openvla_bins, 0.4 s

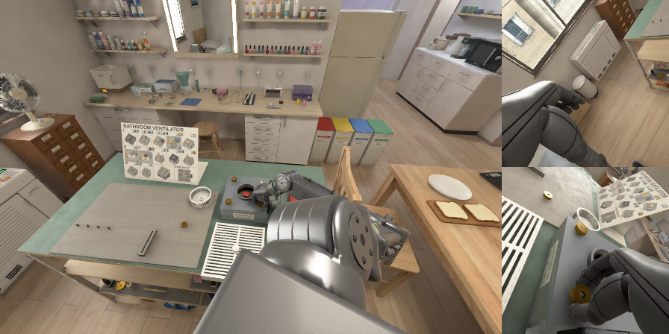R 40 154 800, 0 74 67, -87 -33 37, 23, tips 12 21 105, 20 57 105, 5 57 106, -9 34 55, -18 33 50. L -487 448 4, 0 74 67, 89 31 -35, 81, tips 13 10 103, 18 -89 104, 3 -90 105, -11 -90 102, -24 -88 86. Base. Head -62 42. Camera 757, 0 -74 -67

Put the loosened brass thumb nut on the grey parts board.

129 128 128 128 69 75 15 130 146 123 127 122 126 127 118 125 128 128 125 129 128 126 128 128 128 128 128 128 255 128 128 128 128 128 128 128 128 128 128 128 128 128 128 128 128 128 128 128 128
